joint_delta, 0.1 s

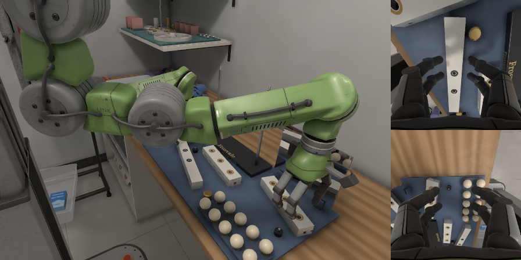R joints 32 -13 84 33 133 130 -79, 454 -429 979, 0 0 -100, -100 0 0, 59, tips 18 -38 147, 18 38 147, -18 38 147, -18 -38 147. L joints -14 -14 43 72 136 126 -48, 452 105 860, 0 0 -100, 96 -29 0, 49, tips 18 32 147, 18 -32 147, -18 -32 147, -18 32 147. Torso joints 794. Base. Camera 40 -646 1391, 46 74 -50, 86 -52 2

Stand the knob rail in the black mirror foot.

R500500500500500500500501t500499501i500501500m500500500r500500500 L497511458495532446541501t500500500i500500500m500500500r500500500 B500500500
